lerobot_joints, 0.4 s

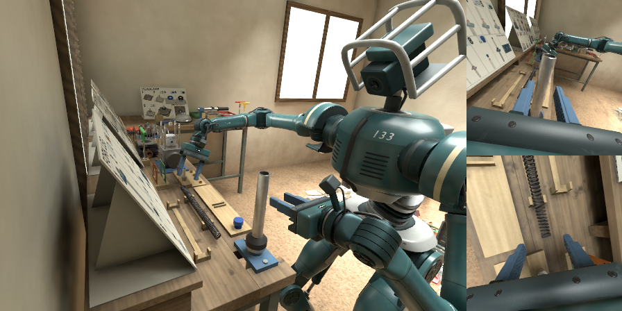R joints 62 78 -65 90 -82 63 -90, 500 -432 72, 36 28 -89, 91 7 40, 65. L joints 18 21 -7 124 -89 72 -37, 401 54 209, 18 -97 -14, -98 -18 0, 35. Torso joints 310. Base. Camera 722 462 488, -40 -86 -33, -91 40 7
{"right_j1.pos": 61.9, "right_j2.pos": 78.0, "right_j3.pos": -65.3, "right_j4.pos": 90.2, "right_j5.pos": -82.3, "right_j6.pos": 63.0, "right_j7.pos": -90.0, "right_grip.pos": 59, "left_j1.pos": 17.9, "left_j2.pos": 21.3, "left_j3.pos": -6.7, "left_j4.pos": 123.8, "left_j5.pos": -88.9, "left_j6.pos": 72.4, "left_j7.pos": -37.2, "left_grip.pos": 32, "t1.pos": 309.6, "forward.pos": 0.0, "left.pos": 0.0, "turn_left.pos": 0.0}

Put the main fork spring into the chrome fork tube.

{"right_j1.pos": 61.2, "right_j2.pos": 76.8, "right_j3.pos": -65.8, "right_j4.pos": 89.4, "right_j5.pos": -83.0, "right_j6.pos": 61.8, "right_j7.pos": -89.9, "right_grip.pos": 33, "left_j1.pos": 18.0, "left_j2.pos": 21.3, "left_j3.pos": -6.7, "left_j4.pos": 123.8, "left_j5.pos": -88.9, "left_j6.pos": 72.4, "left_j7.pos": -37.2, "left_grip.pos": 32, "t1.pos": 309.5, "forward.pos": 0.0, "left.pos": -0.1, "turn_left.pos": 0.0}
